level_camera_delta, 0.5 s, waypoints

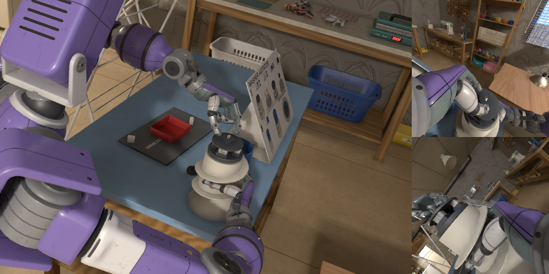R 173 691 950, -61 1 79, 79 -10 61, 96, tips 14 -15 122, 21 105 125, 4 101 127, -13 117 116. L 158 564 973, 29 71 -65, -91 0 -41, 24, tips 15 -20 124, 15 -73 126, 6 -44 74, -10 -40 66. Base. Camera 807, 9 52 85, 98 -17 0

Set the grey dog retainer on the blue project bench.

R500500500500500500493t497530505i500491503m500488501r500494502 L504511490500500500491t500498500i500510500m500500500r500500499 B500500500
